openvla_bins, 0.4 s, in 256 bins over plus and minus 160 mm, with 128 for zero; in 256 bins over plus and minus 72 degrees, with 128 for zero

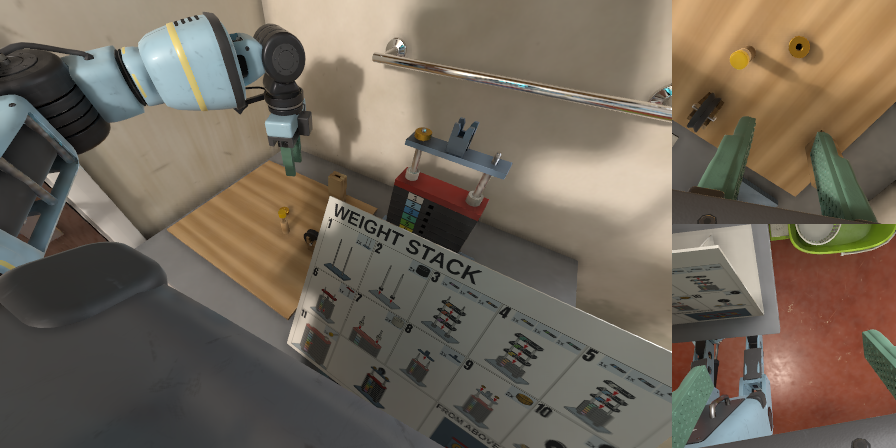R 340 138 73, -1 67 74, 89 34 -30, 110. L -93 -134 564, 0 67 74, 15 -74 66, 42. Base. Head 27 48. Camera 514, 0 -67 -74

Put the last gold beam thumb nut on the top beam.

128 128 128 128 128 128 255 96 162 182 128 100 97 98 128 128 128 128 128
